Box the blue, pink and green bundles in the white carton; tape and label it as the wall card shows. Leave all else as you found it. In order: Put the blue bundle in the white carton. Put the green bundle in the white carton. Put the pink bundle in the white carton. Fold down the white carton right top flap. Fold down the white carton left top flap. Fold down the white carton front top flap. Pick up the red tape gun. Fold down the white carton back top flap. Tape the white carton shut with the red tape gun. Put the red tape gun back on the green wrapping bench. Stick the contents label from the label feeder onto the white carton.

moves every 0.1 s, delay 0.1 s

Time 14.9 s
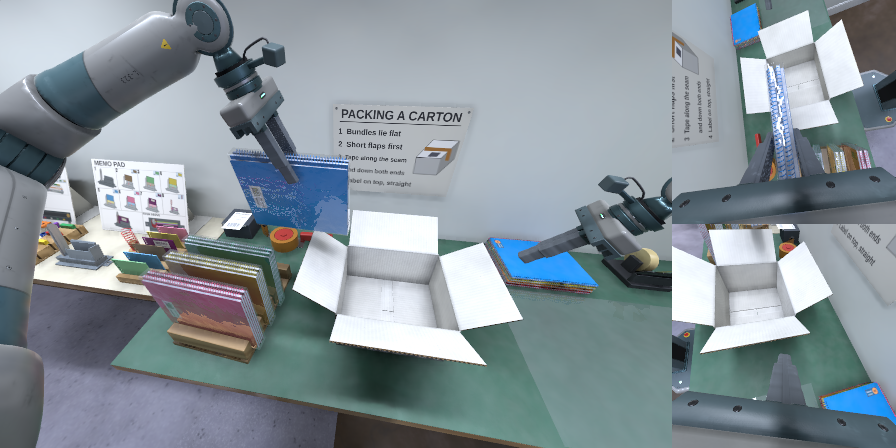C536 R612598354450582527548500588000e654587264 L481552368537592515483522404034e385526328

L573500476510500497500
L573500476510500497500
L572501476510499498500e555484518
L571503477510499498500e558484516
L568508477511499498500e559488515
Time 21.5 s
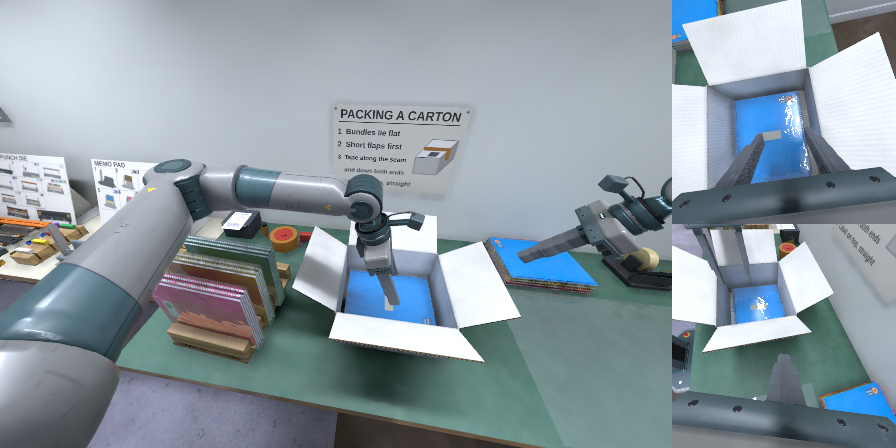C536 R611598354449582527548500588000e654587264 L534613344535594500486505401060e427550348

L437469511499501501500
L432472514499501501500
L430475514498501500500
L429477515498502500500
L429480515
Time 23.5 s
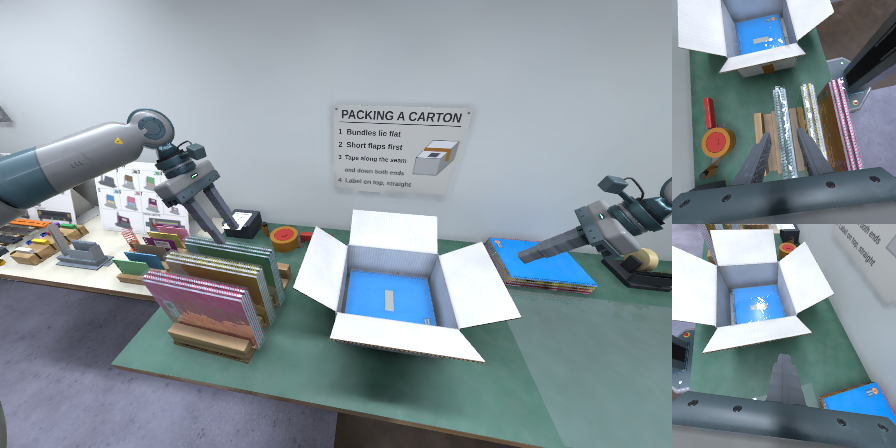C536 R612599355450582527548500588000e654588264 L429592367534594493479500402048e356546305

hold
L496500500500500501500
L499500499
hold
hold
hold
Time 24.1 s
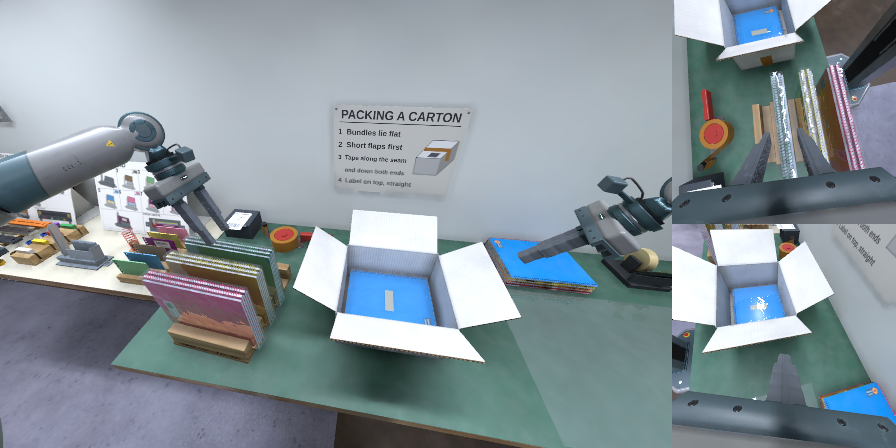C536 R612599355450582527548500588000e654588264 L424594368534594493479500402048e354547303

L501499499
hold
L501500499
hold
hold
L504510498
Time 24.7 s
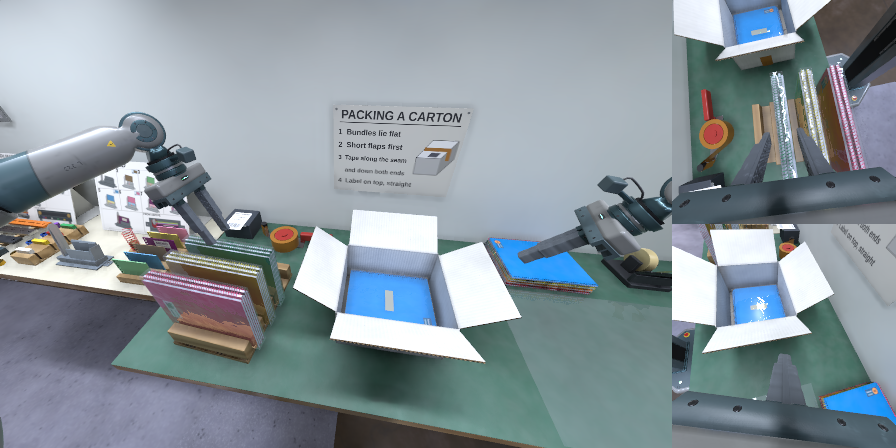C536 R612599355450582527548500588000e654588264 L424594368534594493479500402048e355548303

L508521497
L512532496
L513536496
L514537496
L513535496
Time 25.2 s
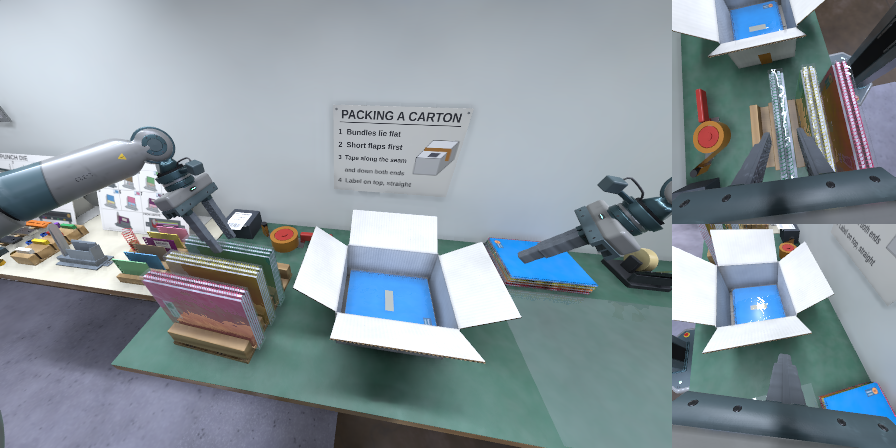C536 R612599355450582527548500588000e654588264 L427602367533594493479500402048e355550303

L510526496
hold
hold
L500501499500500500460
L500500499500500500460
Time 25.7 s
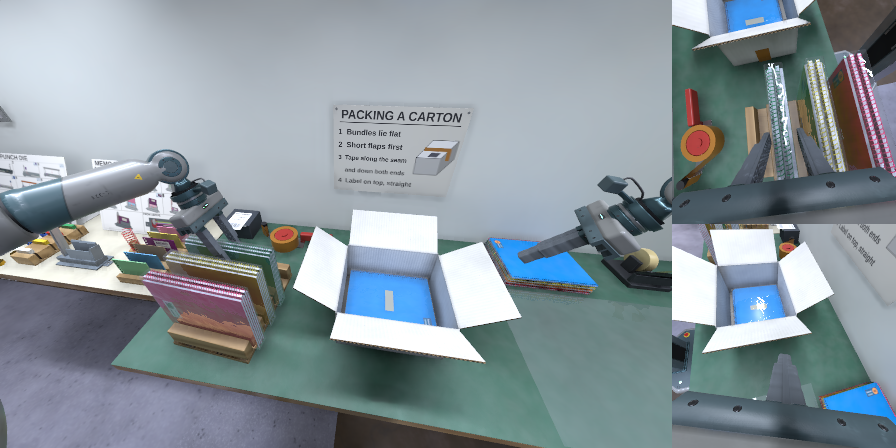C536 R612599355450582527548500588000e654588264 L430612366534594493479500402048e355554304

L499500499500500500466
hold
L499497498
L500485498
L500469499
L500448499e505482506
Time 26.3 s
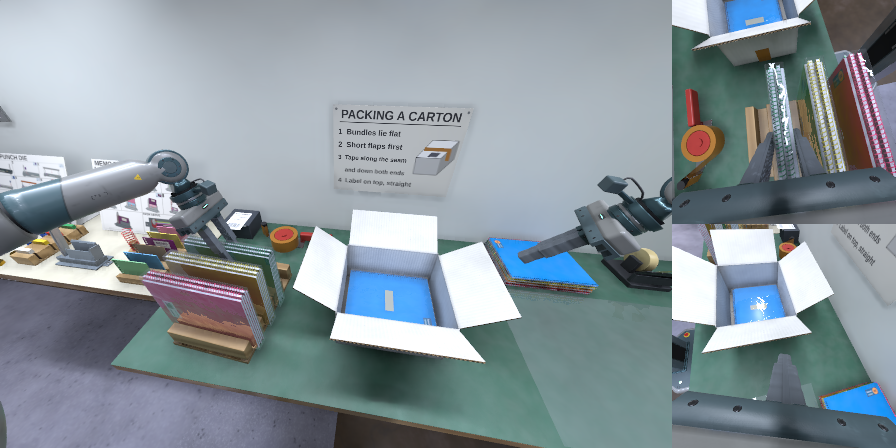C536 R612599355450582527548500588000e654588264 L430611366534594493479500402034e355554303

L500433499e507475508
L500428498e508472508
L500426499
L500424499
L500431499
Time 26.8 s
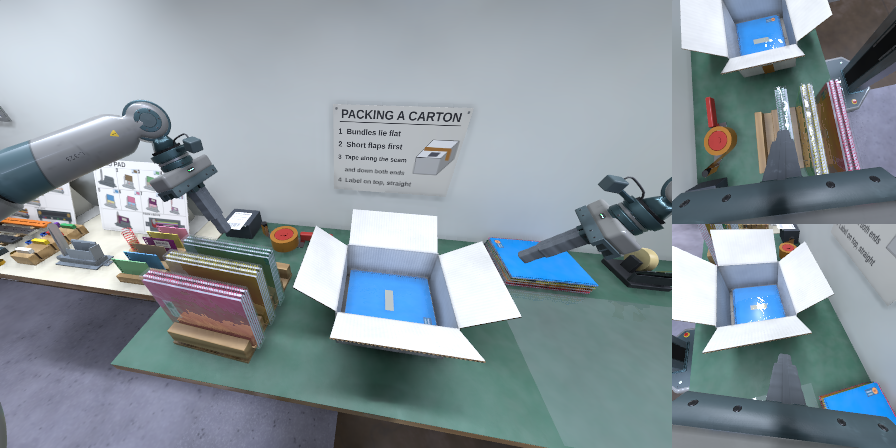C536 R612598355450582527548500588000e654587264 L430586367534594493479500402000e356545305

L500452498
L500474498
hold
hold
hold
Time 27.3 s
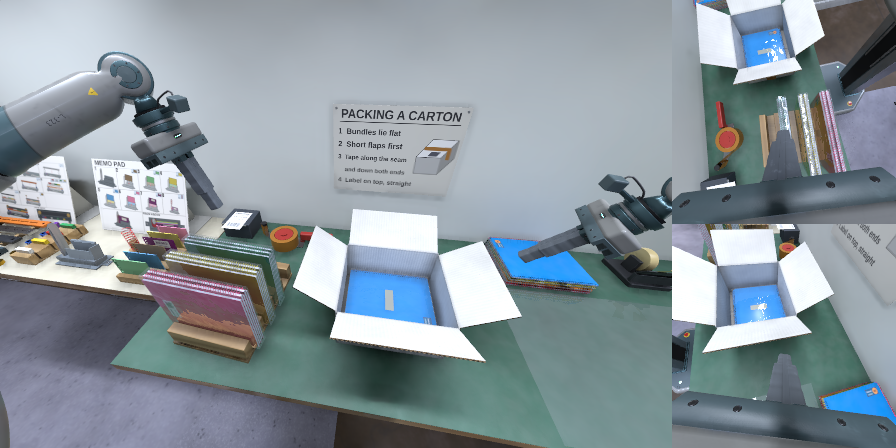C536 R612598355450582527548500588000e654587264 L430571366534594493479500402000e359539308

hold
L494521500500500500540
L488544502500500500540
L481564503500500500536
L480568504
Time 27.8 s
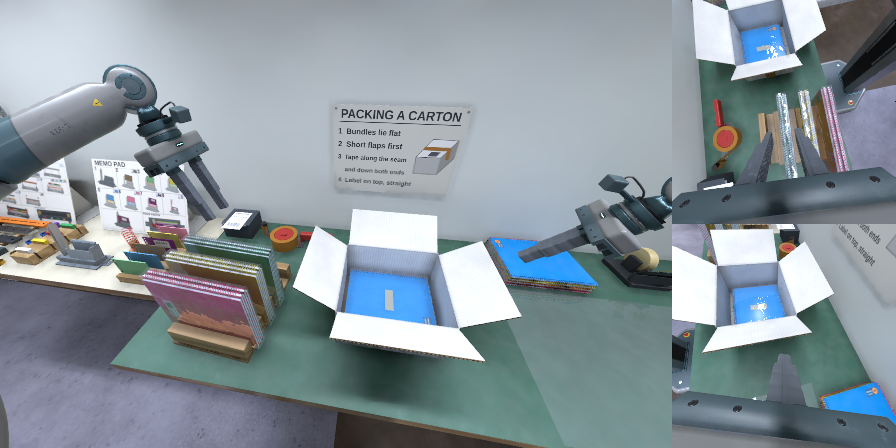C536 R612598355450582527548500588000e654587264 L428578367533594493479500402048e358540307

L484552502
hold
hold
L499503499
hold
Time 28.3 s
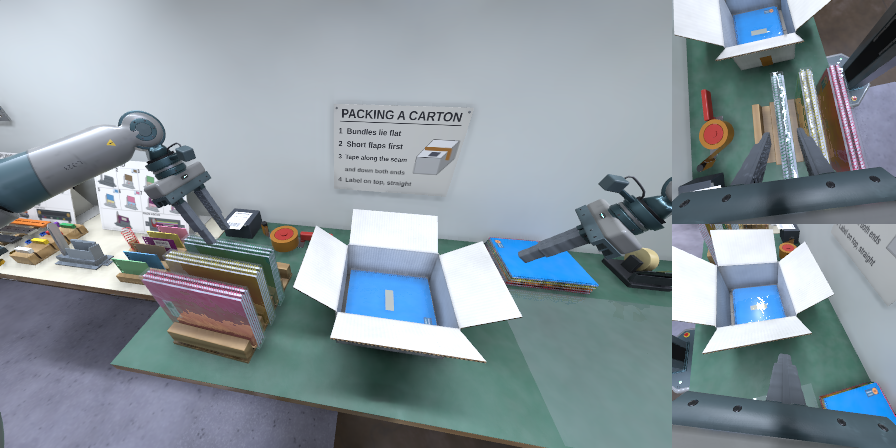C536 R612598355450582527548500588000e655587264 L424594368534594493479500402048e355548303

hold
hold
hold
L504510498
L507521497
L511532496e502507503
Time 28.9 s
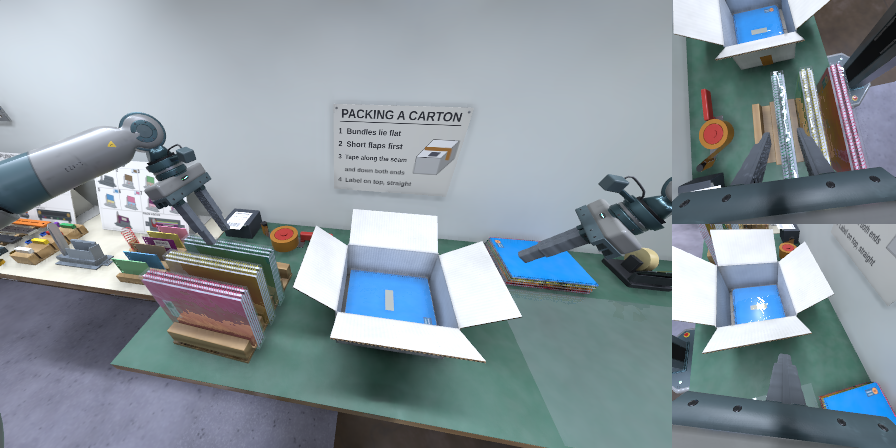C536 R612598355450582527548500588000e654587264 L424595368534594493479500402048e355548303

L512536495
L513537495
L513535495
L509526496
L506515498
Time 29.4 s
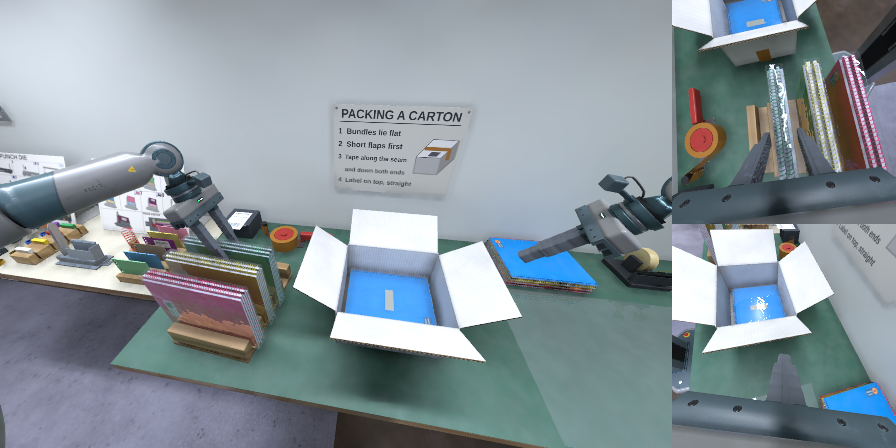C536 R612598355450582527548500588000e654587264 L429609367533594493479500402048e355552304

hold
L501501499500500500460
L500499499500500500460
L500499499500500500463
hold
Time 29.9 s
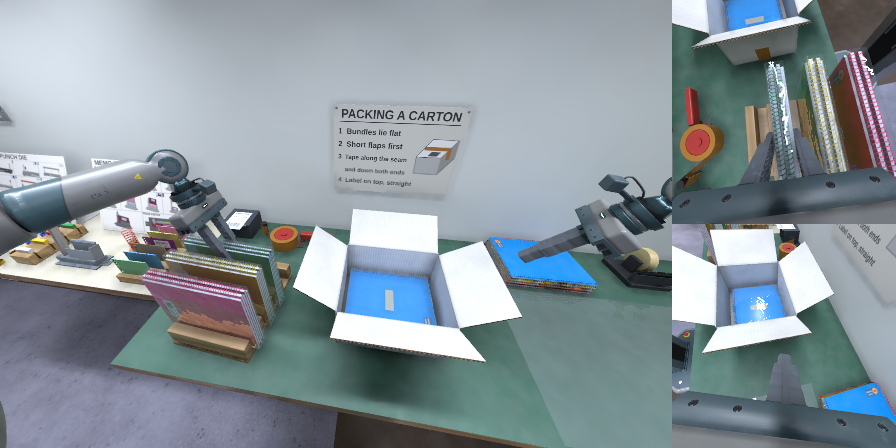C536 R612598355450582527548500588000e654587264 L430611367534594493479500402034e355553304

L500497498
L500484498
L500468499
L500447499
L500432499
L500422498e507473507
L500418498e510472510
